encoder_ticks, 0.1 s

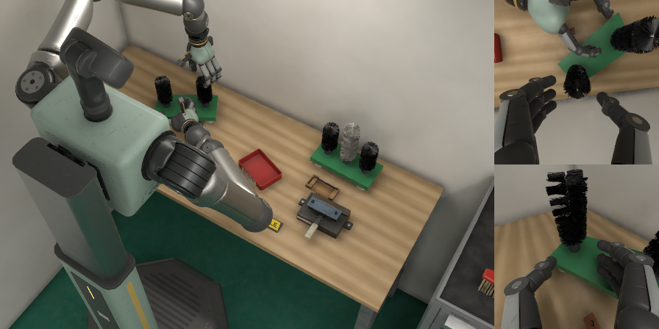R joints 22 21 -66 98 -8 -20 120, 475 179 68, 44 81 -38, 88 -47 1, 63, tips 0 -41 145, 23 40 146, 0 40 147, -23 40 147. L joints 108 20 -117 90 -70 16 57, 570 113 199, 1 1 -100, 20 98 1, 64, tips 0 41 145, 23 -40 146, 0 -41 146, -23 -40 147. Torso joints 785. Base. Camera -534 -845 1696, 47 34 -81, 55 -83 -3
2302,2281,1294,3169,1954,1823,3413,63,0,-41,145,23,40,146,0,40,147,-23,40,147,3280,2273,719,3070,1254,2235,2699,64,0,41,145,23,-40,146,0,-41,146,-23,-40,147,785,0,0,2048

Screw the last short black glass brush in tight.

2300,2281,1295,3163,1947,1824,3422,64,0,-42,145,23,40,146,0,41,147,-23,38,147,3269,2279,718,3074,1263,2226,2699,61,0,39,145,23,-39,146,0,-40,147,-23,-39,147,785,0,0,2048
